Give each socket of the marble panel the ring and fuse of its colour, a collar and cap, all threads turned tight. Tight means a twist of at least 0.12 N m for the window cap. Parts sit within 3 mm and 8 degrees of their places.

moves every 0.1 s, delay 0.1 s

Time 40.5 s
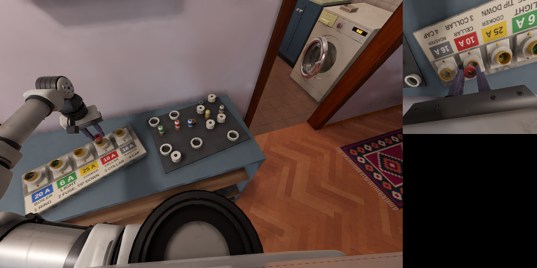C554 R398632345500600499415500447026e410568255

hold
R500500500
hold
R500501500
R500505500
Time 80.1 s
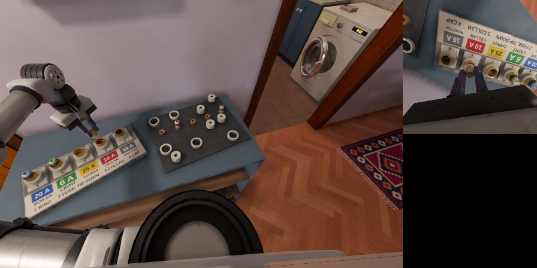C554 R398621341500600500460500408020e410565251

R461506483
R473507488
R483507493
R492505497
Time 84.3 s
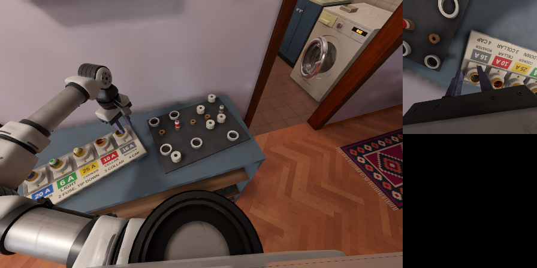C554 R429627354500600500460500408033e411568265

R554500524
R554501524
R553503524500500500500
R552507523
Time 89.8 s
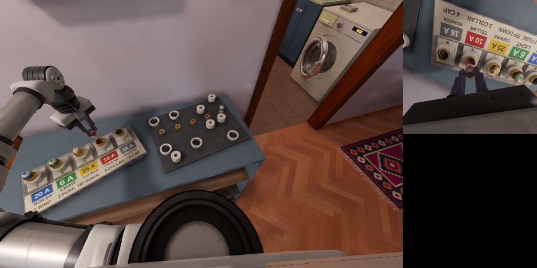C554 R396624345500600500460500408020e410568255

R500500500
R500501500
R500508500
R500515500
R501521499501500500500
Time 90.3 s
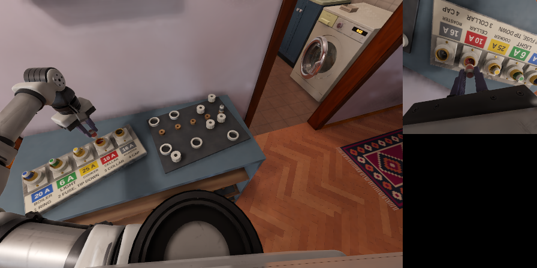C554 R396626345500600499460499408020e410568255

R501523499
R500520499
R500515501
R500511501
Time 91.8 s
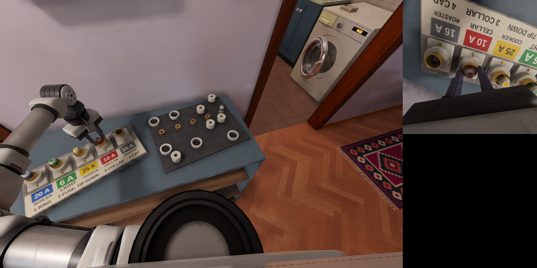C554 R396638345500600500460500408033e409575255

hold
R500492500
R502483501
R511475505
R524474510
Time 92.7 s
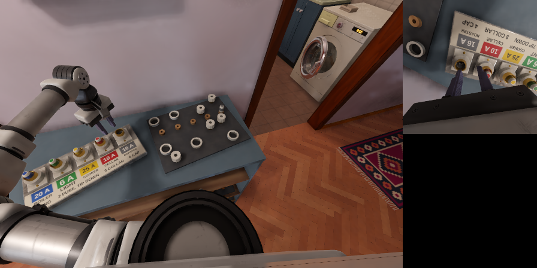C554 R410627350500600500460500408033e410569260

R552499522
R552500522
R552501522
R551500521
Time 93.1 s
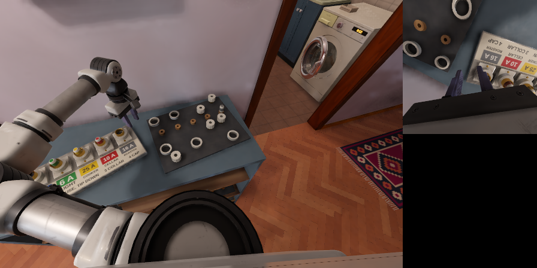C554 R434627360500600500460500408033e412568270

R551500521
R552500521
R552500522
R552500522
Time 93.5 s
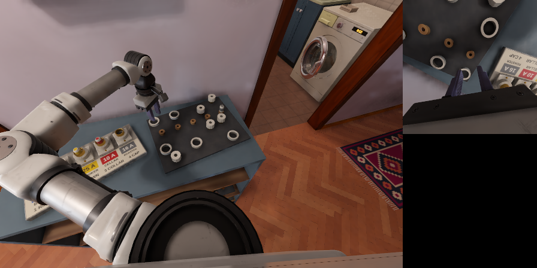C554 R456627369500600500460500408033e417568284

R552500521
R552500521500500500500
R551500522
R551500522
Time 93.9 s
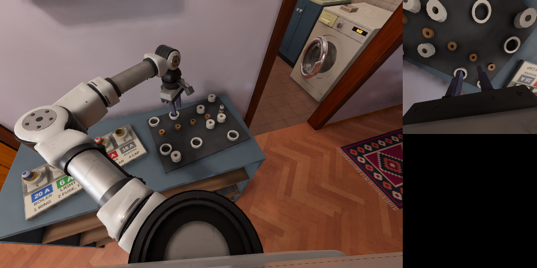C554 R475626376500600500460500408033e426567300

R551500521
R552500521
R552500521
R552501522
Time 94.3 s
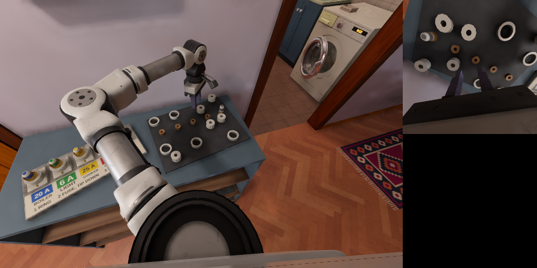C554 R499627386500600500460500408033e439567315

R551504521
R549507520
R541512517
R533515514
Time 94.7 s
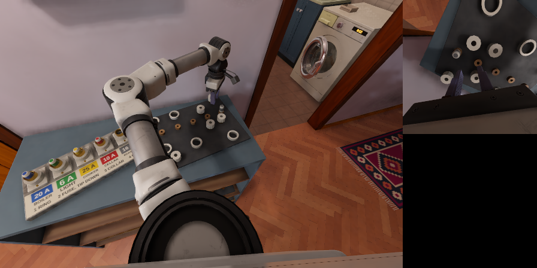C554 R520628394500600499460500408033e455568327

R521515509
R513511506
R505506503
hold
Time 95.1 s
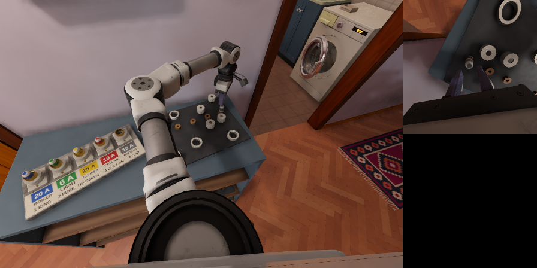C554 R528634398500600500460500408033e465571332

hold
hold
hold
R500507499
R501514499
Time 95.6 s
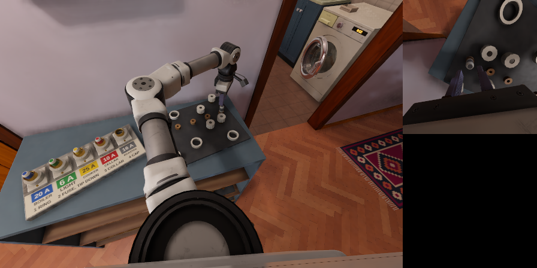C554 R528634398500600500460500408033e465572332

R501518500
R500517500
R500516500
R500514500
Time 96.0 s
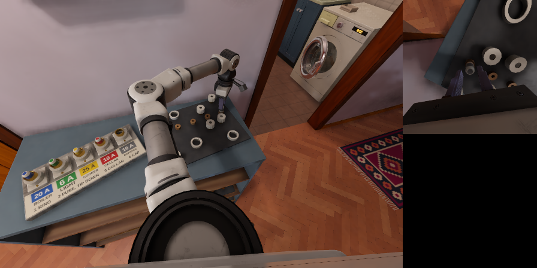C554 R528640398500600500460500408033e465575333

R500508500
hold
R500500500
hold
R500500500500500500479
hold
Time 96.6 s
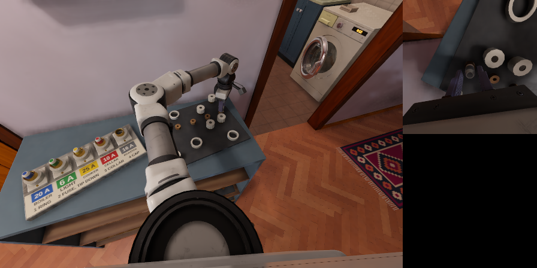C554 R528644398500600500460500408033e465577333

hold
hold
hold
hold
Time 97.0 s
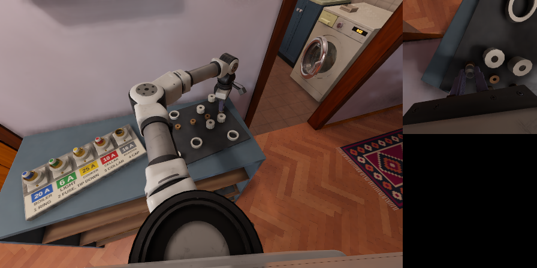C554 R528644398500600500460500408020e465576333

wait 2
R500492500500500500490e499500500
R500482500
R499468500
R497458499
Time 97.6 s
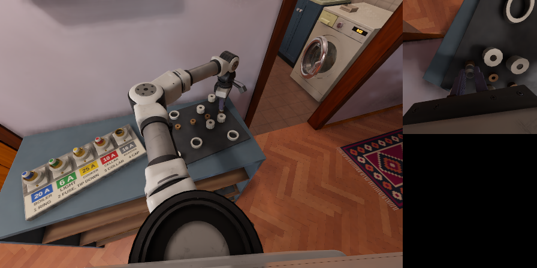C554 R528641398500600500460500408020e465576333

R486455495
R472460490
R458474485
R451487482
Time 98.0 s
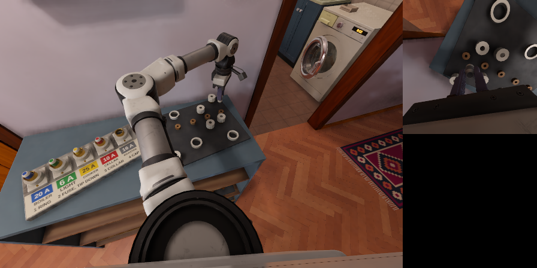C554 R522624396500600500460500408020e460567330

R447495481
R447498481
R447500481
R447501481
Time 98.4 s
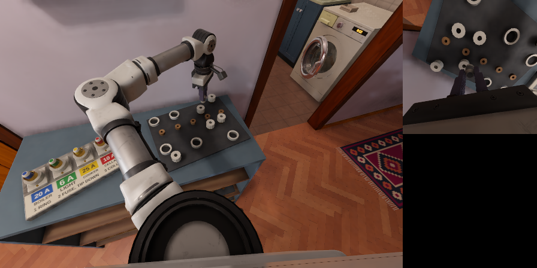C554 R504620389500600500460501408020e443565318

R447501481
R447500481
R448500481
R448500481
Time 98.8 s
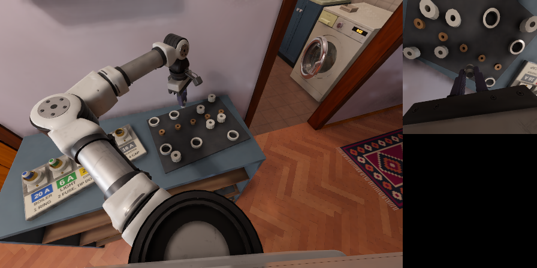C554 R479620381500600500460500408020e429565305

R447500481
R447500481
R447500480
R447500481e485504468
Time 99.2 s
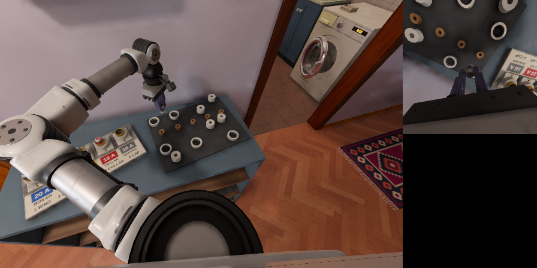C554 R457620373500600500460500408020e420565290

R447500481e487506470
R447500481
R448501481
R450502481
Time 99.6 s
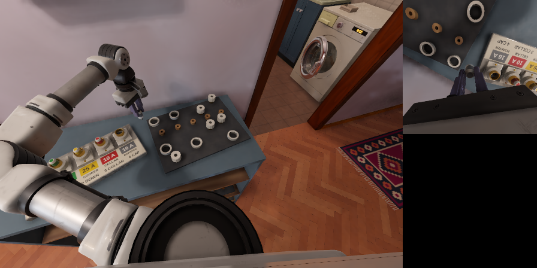C554 R435620365500600500460500408020e414567277

R456505484
R463507487
R474508491
R485507494500500500500
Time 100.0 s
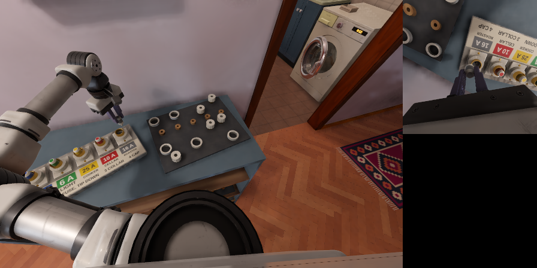C554 R417622359500600500460500408020e412568268

R493504498
hold
R500500500
hold
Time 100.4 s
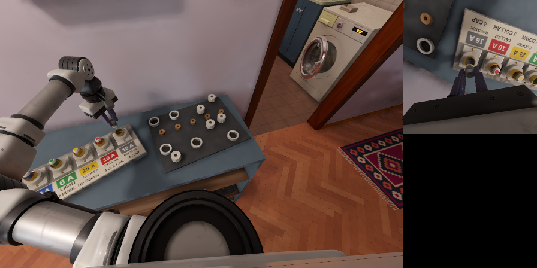C554 R413624357500600500460500408020e411569267

R500501500
R500507500
R501515499
R501521499
R500523499
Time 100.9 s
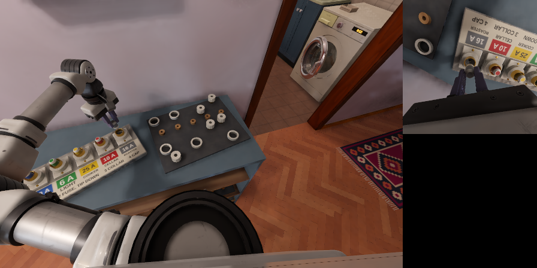C554 R413627357500600500460500408020e411571266

R500520500
R500515500
R500511500
R500510500
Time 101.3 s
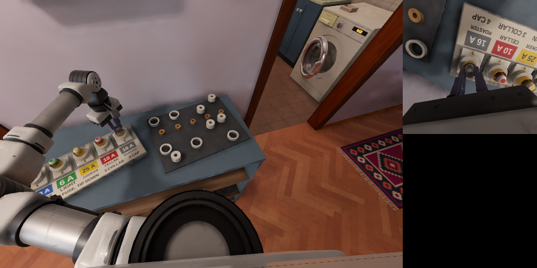C554 R413635357500600500460500408020e411575266

R500506500
hold
R500501500
hold
R500501500500500500513
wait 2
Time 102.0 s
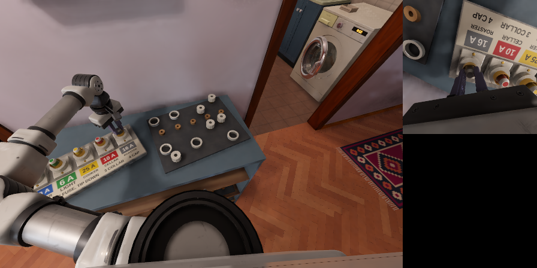C554 R413638357500600500460500408020e411576266

hold
hold
hold
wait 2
R500491500
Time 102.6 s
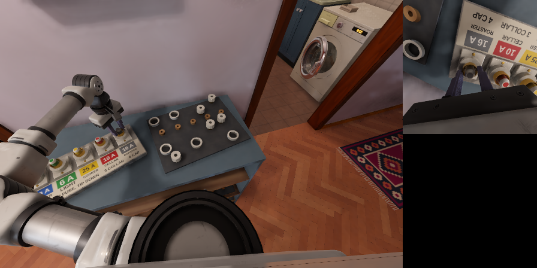C554 R413638357500600500460500408033e411576266

R502482500500500500529
R515474496
R530474492
R544481487
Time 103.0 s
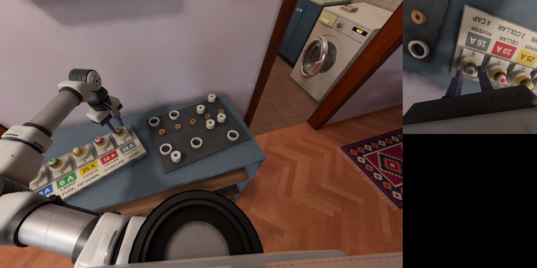C554 R414633357500600500460500408033e411573266

R552490485
R556498484
R557503484
R557510484e500507504
